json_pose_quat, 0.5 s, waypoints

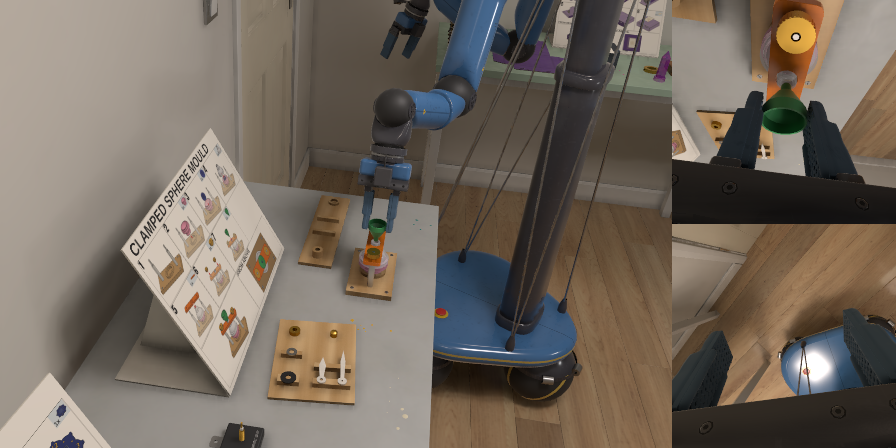R 442 -54 973, 28 13 -95, -20 -96 -19, 94. L 33 742 925, -14 35 -93, -93 -37 0, 35. Base. Camera -470 1726 1623, 44 -72 -54, -83 -55 6
{"right": {"position": [0.442, -0.054, 0.973], "rotation": [0.080, -0.981, 0.112, -0.134], "gripper": 0.094}, "left": {"position": [0.033, 0.742, 0.925], "rotation": [0.106, -0.813, 0.550, 0.159], "gripper": 0.035}, "base": [0.000, 0.000, 0.000]}

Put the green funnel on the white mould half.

{"left": {"position": [0.033, 0.742, 0.912], "rotation": [0.106, -0.813, 0.550, 0.160], "gripper": 0.033}}
